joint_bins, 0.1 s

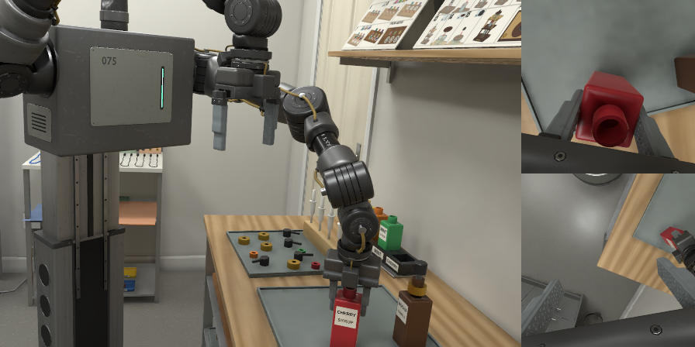R joints 140 -6 -139 91 -34 49 -170, 526 -34 463, 0 0 -100, 0 100 0, 110. L joints 83 2 -129 43 -66 19 73, 624 210 104, -8 15 -99, 90 45 0, 54. Torso joints 870. Base. Camera 1106 -639 598, -65 73 -22, 73 68 7

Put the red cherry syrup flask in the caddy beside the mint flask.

128 128 128 128 128 128 128 255 134 139 131 146 128 121 125 101 128 128 128 128
